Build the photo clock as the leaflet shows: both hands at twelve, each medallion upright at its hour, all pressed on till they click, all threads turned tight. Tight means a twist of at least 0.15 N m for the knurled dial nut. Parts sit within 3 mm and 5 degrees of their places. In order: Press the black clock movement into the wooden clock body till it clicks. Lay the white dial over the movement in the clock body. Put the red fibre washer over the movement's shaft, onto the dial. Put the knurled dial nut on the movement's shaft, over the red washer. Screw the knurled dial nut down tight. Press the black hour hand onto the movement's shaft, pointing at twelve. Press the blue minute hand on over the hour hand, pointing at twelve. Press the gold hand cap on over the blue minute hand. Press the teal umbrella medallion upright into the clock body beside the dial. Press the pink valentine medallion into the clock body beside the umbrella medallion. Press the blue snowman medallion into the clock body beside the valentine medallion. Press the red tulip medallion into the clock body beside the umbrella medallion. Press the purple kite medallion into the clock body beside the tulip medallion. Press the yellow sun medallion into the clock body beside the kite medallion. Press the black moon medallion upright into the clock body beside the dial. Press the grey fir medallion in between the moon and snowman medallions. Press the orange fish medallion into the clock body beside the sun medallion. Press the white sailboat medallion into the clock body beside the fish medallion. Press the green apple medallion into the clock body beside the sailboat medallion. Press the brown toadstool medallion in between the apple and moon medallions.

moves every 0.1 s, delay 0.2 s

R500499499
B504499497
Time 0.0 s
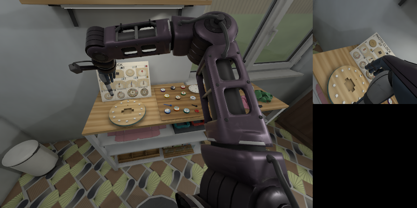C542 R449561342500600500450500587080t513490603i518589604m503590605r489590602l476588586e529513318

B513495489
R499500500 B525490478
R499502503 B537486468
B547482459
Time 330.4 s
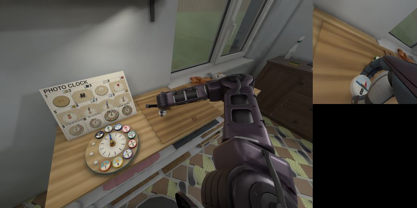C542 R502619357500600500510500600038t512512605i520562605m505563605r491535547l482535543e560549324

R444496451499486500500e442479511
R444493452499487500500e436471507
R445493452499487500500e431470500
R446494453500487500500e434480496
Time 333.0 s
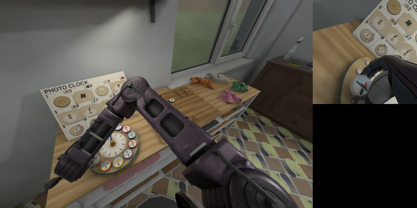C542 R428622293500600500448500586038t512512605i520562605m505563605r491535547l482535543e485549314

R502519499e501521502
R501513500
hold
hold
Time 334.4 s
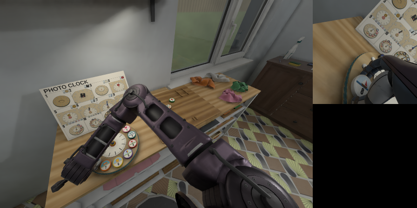C542 R428628292500600500448500586047t512508605i520567606m505568605r491535547l482535543e485555315

R509493487m500501500l500499503e493482493
R512500483i500499500r500500502l500500502e492488492
R512501484l501500501e493490494
R508506489r500500502l501500501e493497494
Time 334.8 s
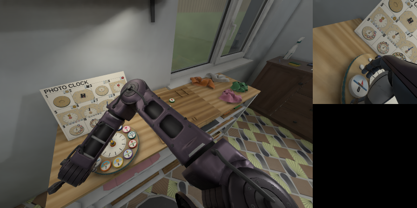C542 R431624289500600500448500586053t512507605i520572606m505572605r491534551l482533546e483547313

R503509495l500500501e495504496
R500511498r500500502l500500501e497509498
R500513499l500500501e498511499
R500513499m501499501r500500502l500500501e499511500
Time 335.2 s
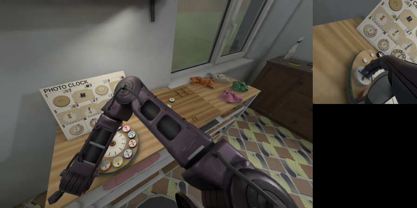C542 R433625286499600501449499586052t512507605i520572606m505572605r491534553l482533548e481547312

R500511499i500499500l500500501
R500503499l501500501
R500494499l501500501e503492502
R500486499e504484502
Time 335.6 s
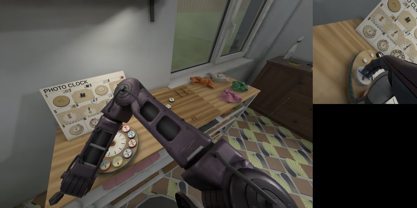C542 R432626286498600502449497586052t512507605i520572605m505572604r491534555l482533549e480548312

R500480499e504481501
R500485499
R500493499
hold
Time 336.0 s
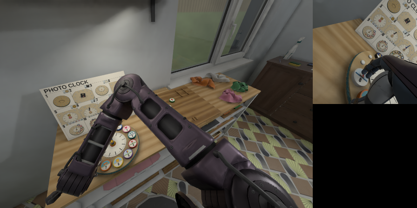C542 R433621286500600500448500586051t512507605i520571605m506571606r491534555l482533550e482543311

hold
R508497510500501500500t501495500i500506500m500506500
R518495523500503500500e519486511
R531492539500506500500e530471514
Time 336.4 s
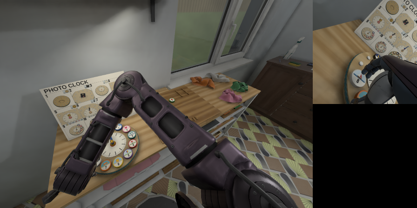C542 R434621286500600500448500586052t512507605i520571605m506571606r491534555l482533550e484543312

R539491550500509500500t500498500e542468518
R544491556500510500500e552479522
R546494557500510500500e559488523
R547497558500509499500
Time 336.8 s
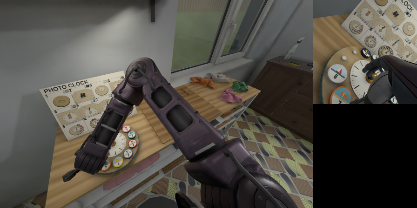C542 R446617302499600500456500590062t513502605i520577605m506577606r491534555l482533550e499533319

R547500558500509499500
R546502558501510499500
R545505557501510500500e565518510
R545507557501510500500e565528506
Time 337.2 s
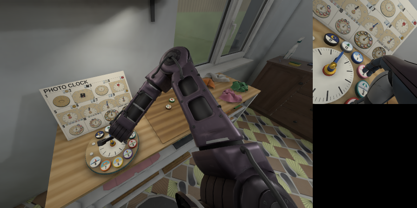C542 R464617325500600499468501595062t513501605i520577605m506577606r491534555l482533550e523532326

R546508557500510500500e567536502
R546506557500510499500e559532496
R547505558501510499500e548526493
R546504558501510500500e538522491
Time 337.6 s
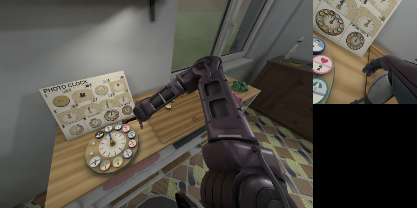C542 R481619347499600499481501598062t513501605i520577605m506577606r491534555l482533550e548544327

R546503557501510500500e528517492
R546504557501510500500e518511494
R545504557501509500500
R545504558501509500500
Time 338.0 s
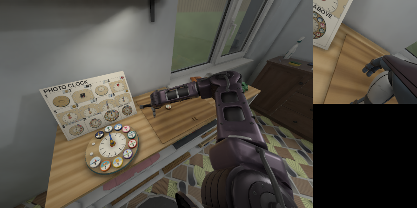C542 R499621370500600499494501600062t513501605i520577605m506577606r491534555l482533550e560550324

R545504557501510500500
R543505556501510500500
R540505553501509500500
R531503542501507500500
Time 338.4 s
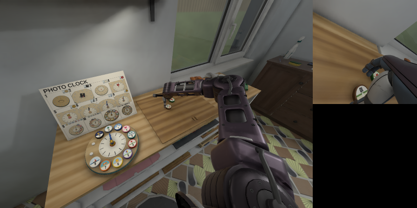C542 R518623393500600499507501600062t513501605i520577605m506577606r491534555l482533550e559553324

R521501529501505500500
R509500514
hold
hold
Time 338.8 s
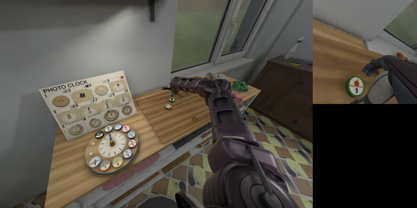C542 R530625408500600499516501599062t513502605i520577605m506577606r491534555l482533550e552558326

R498499499
hold
hold
R498509499t500504500i500495500m500495500e494503501
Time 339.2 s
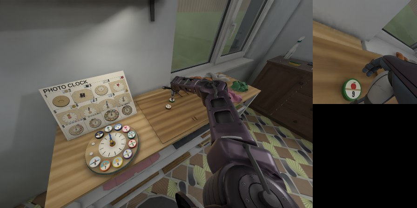C542 R530625409500600499516501599062t513501605i520577605m506577606r491534555l482533550e552558327

R498518499
R498521499t500504500i500495500
R499517499t500504500i500495500m500495500
R500509499t500504500i500495500m500495500
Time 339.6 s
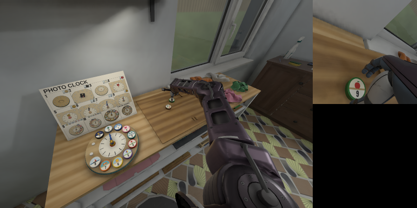C542 R529631409500600499516501599054t513505605i520572605m506572606r491534555l482533550e549561327

R500503499t500504500i500495500m500495500
Rt500504500i500495500m500494500
Rt500504500i500495500m500494500
R499499498t500504500i500495500m500494500
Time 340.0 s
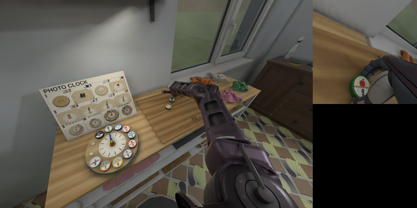C542 R529633409500600500516500599044t513509605i520566605m506567606r491534555l482533550e548563327

Rt499500500i500499500m500499500
Rt500508499i499497499m500496498r500500499
Rt501517498i499494499m500493498r500500497l500500498
Rt502523496i499490498m499490497
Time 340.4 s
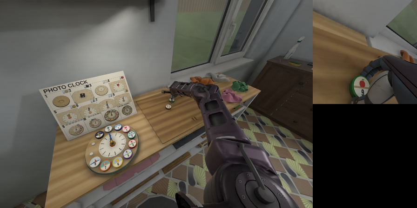C542 R529633409500600500516500599042t512509605i520564605m506564606r491534555l482533550e548563327

R500498499l501500498
R500490499t501522496i499488498m499488497r500500498l501501498
R500481499r500500498
R499473498m500488497r500500498l500500498
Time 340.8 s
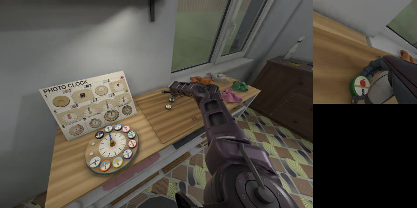C542 R529632409500600499516501599039t513512605i520563605m505564605r491534552l483533547e548563327

R500472498
R499480498i499489498r500500498l500500498
hold
hold
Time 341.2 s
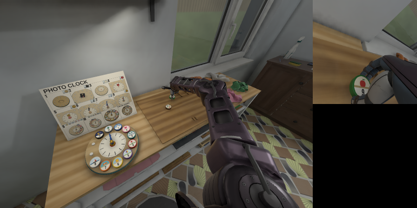C542 R529623409500600500516500599039t513511605i520563605m505563605r492534550l482533545e552557327

Rr500501498l500501499
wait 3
R499499498
hold
hold
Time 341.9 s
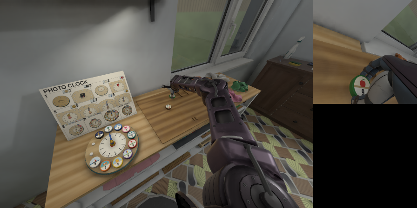C542 R529623409500600500516501599039t513511605i520563605m505563605r492535548l482535543e552557327

hold
R490498489
R479496478e509488498
R465495465500498500500e509484497
R455494456e506485498
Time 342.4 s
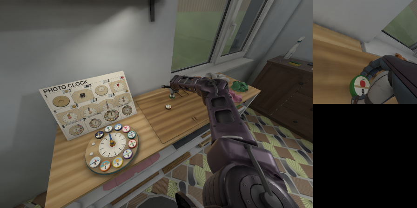C542 R526623406500600500516501599039t513511605i520563605m505563605r492535548l482535543e553555326

R449495450500497500500e502489499
R446494448500497500500e495490501
R446496447500497500500e488492503
R446496448500497500500e481494505
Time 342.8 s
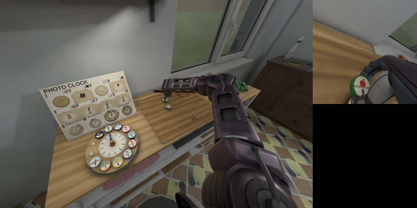C542 R510621390500600500513500599039t513511605i520563605m505563605r492535548l482535543e554550326

R446497448499497500500e475496506
R446497448499497500500e467497507
R445497447499497500500e461495506
R446496447499497500500t500523495r500501499l500501499e453489504
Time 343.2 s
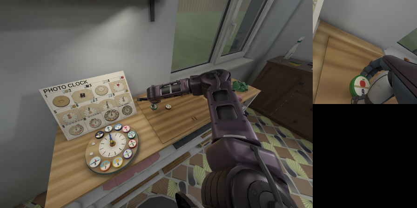C542 R489619370500600500509500600039t513511605i520563605m505563605r492535548l482535543e545548328

R446495448499497500500e445481500
R447493449500497500500e438472494
R446493448500497500500e431469486
R447493448500497500500e430472479
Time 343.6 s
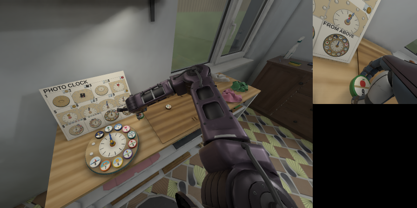C542 R468618350500600500505500600039t512511605i520563605m505563605r492536547l482535543e524542328

R447495448e434481475
R448498449500498500500e440494474
R447502448500497500500
R447506448499496500500e451523477
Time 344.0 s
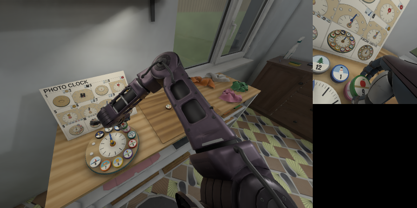C542 R448616331500600500502500600039t512512604i520563605m505564606r492536547l482535543e499534320

R448509449499497500500
R452511453500497500500
R462510462e465514471
R474508473500498501500e475509477
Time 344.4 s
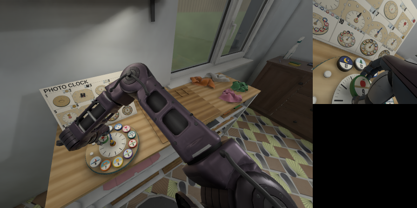C542 R426619309501600500498500600039t512512604i520563605m505564606r492536547l482535543e480542309

R487504486
hold
hold
hold
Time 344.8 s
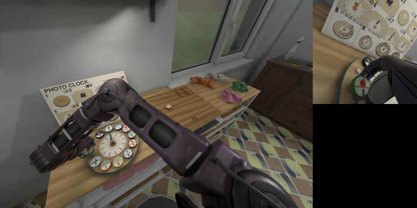C542 R419621302500600500496500600039t512512604i520563605m505564606r492536547l482535543e474545303

Rt502522496m501488497
hold
R501499500
hold
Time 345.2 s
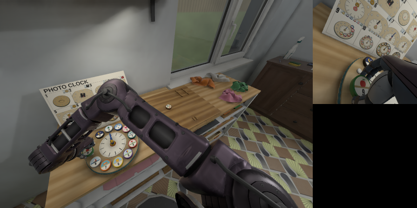C542 R419621302500600500496500600039t512511605i520563605m506564606r492536547l482535543e474544303

hold
R500500500
hold
hold
R502509499500503500500t503523496
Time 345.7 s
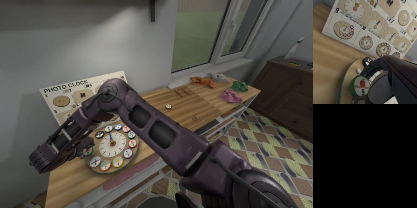C542 R419621302500600500496500600039t512511605i520563605m506564606r492536547l482535543e474544303

R502517499500504500500
R502519499500504500500
R501513499
R500507499
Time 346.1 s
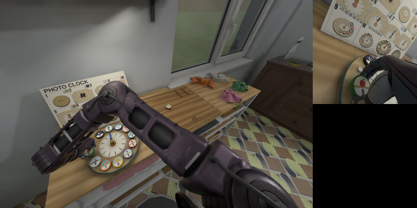C542 R419626303500600499499501600039t513511605i520563605m506563606r492536547l482535543e473548303

hold
R500500499
hold
hold
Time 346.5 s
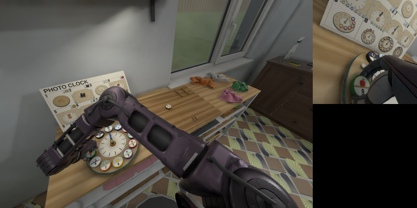C542 R419628302500600499500501600039t513511605i520563605m506564606r492536547l482535543e473550303

hold
hold
R500500499
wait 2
R500501498t501512498i499494499m499494498
Rt500499500i500499500m500499500
Rt500498500i500502500m500502500
R500501499t500496500i500504500m501504500
Rt500493500i500509500m500510500r500500501l500500501
R500499499t500495500i500509500m500510500r500497503l501498503
R500492500t500498500i500505500m499509500r500498505l501498505
R500485499500499500500m499505499r500499503l500499503
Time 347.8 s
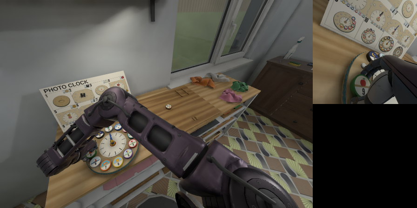C542 R419629302500600499500501600051t513506605i520570606m506569606r492536548l481535543e473550303

R502486492500494500500t499501500m499499500r500500502l500498503
R505493483500489500500m500497500r500500502l500499502
R506499478501485500500l501499502
R505502479500486500500t500501500r500500502e501502502
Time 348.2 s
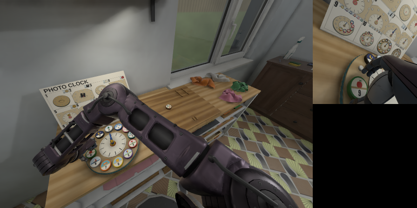C542 R420624301500600499495501600056t513505605i520573606m505575605r492534552l482533547e474546304

R503506486500490500500r500500502l500500501e502506503
R502509494e500511502
R500511498
R500513499i499499500r500500501l500500501
